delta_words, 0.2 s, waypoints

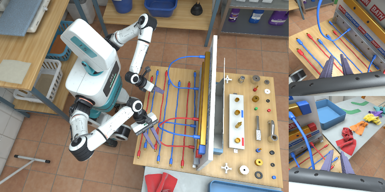R -36 1141 260, 35 76 -55, -84 -1 -54, 28. L -2 1234 619, 59 81 7, 62 -39 -68, 28. Base. Camera 2159, -7 90 43, 100 8 0

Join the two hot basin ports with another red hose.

R left 32 down 48 away 4 cw 12 L left 19 down 24 away 39 tipaway 6 ccw 12 tipleft 4 B500500500
